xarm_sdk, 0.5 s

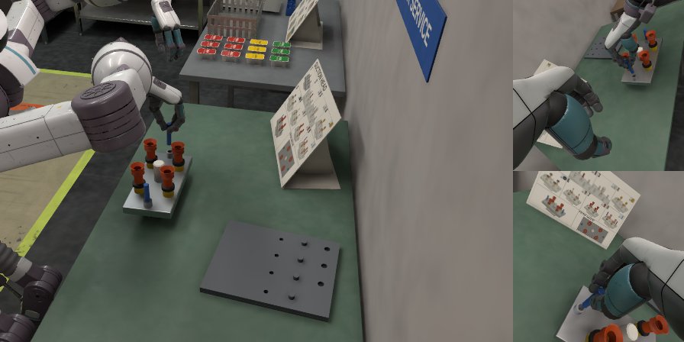R 519 315 184, 1 0 -100, 100 9 1, 0, tips 21 46 152, 34 68 155, 8 66 154. L 451 579 303, 0 0 -100, -71 71 0, 50, tips 21 -23 153, 30 -93 155, 6 -94 154. Base. Camera 888 -952 981, -6 81 -59, 99 12 6
right.set_servo_cartesian([519.1, 314.6, 183.8, 179.2, -0.2, 94.9])
right.set_gripper_position(3)
right.move_thumb(21.3, 46.2, 152.5)
right.move_index(33.5, 67.9, 154.9)
right.move_middle(8.1, 66.3, 154.0)
left.set_servo_cartesian([451.4, 578.8, 303.2, -180.0, 0.2, -135.1])
left.set_gripper_position(356)
left.move_thumb(21.3, -23.0, 153.2)
left.move_index(29.7, -92.8, 154.6)
left.move_middle(6.0, -93.6, 154.3)
base.move(0.0, 0.0, 0.0)

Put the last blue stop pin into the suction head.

right.set_servo_cartesian([519.9, 314.7, 169.8, 179.7, -0.1, 94.9])
right.set_gripper_position(1)
right.move_thumb(23.4, 60.3, 147.5)
right.move_index(31.6, 59.3, 151.8)
right.move_middle(7.9, 60.3, 151.2)
left.set_servo_cartesian([452.4, 578.3, 303.0, -180.0, 0.2, -135.1])
left.set_gripper_position(352)
left.move_thumb(21.3, -23.1, 153.2)
left.move_index(29.7, -92.8, 154.7)
base.move(0.2, -0.1, 0.0)
